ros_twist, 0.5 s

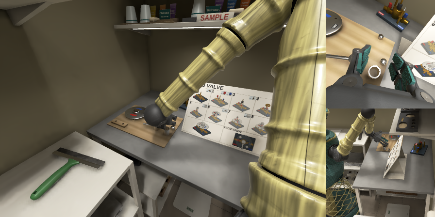R 591 -347 89, 51 -57 -64, -73 -68 3, 60. Base. Head -30 31. Camera 127 -46 495, 74 -43 -51, -51 -86 0

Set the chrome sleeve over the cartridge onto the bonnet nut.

twist: {linear: {x: -0.023, y: 0.033, z: -0.008}, angular: {x: -0.03, y: -0.10, z: -0.03}}
gripper: {position: 0.060}
cmd_vel: {linear: {x: 0.000, y: 0.000}, angular: {z: 0.000}}
head: {pan: 0.00, tilt: 0.00}
